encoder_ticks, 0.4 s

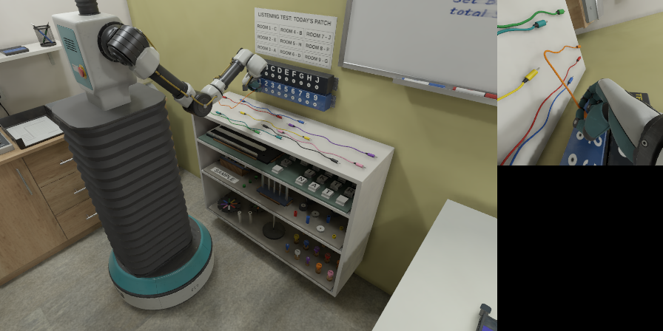R joints 34 5 84 41 -86 -98, 620 -170 956, 59 -2 -81, -3 100 -5, 0, tips 18 37 105, 19 53 107, 7 43 70, -10 40 62, -21 39 56. Torso joints 408. Base. Camera -459 -1155 1549, 58 57 -58, 68 -73 -3
2440,2107,3006,2512,1075,937,0,18,37,105,19,53,107,7,43,70,-10,40,62,-21,39,56,408,0,0,2048

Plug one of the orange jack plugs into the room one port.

2464,2103,2967,2509,1087,925,0,18,43,103,20,47,104,7,43,65,-10,40,58,-21,39,53,408,0,0,2048
